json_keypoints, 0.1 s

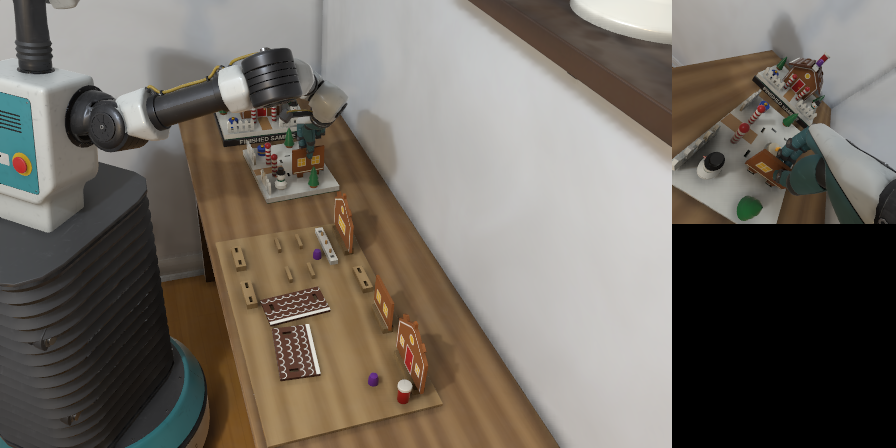R 486 -406 90, 4 -1 -100, 71 71 2, 1, tips 15 39 125, 24 55 126, 7 54 126, -10 43 56, -22 42 51. Base. Camera -837 -992 955, 74 28 -60, 38 -93 3
{"arm": {"points": [481.3, -405.3, 209.7, 478.1, -413.5, 89.5, 493.0, -398.6, 90.0], "thumb": [15.1, 38.5, 125.1], "index": [23.8, 54.9, 125.5], "middle": [6.6, 54.2, 125.9], "ring": [-9.8, 42.7, 55.8], "little": [-22.0, 42.0, 51.2]}, "base": [0.0, 0.0, 0.000]}

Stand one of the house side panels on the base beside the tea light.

{"arm": {"points": [481.3, -404.8, 208.6, 477.9, -413.0, 88.5, 492.1, -398.9, 88.8], "thumb": [16.2, 54.5, 118.8], "index": [22.1, 47.2, 122.6], "middle": [5.6, 46.1, 121.6], "ring": [-9.8, 42.9, 55.5], "little": [-21.4, 41.2, 52.1]}}
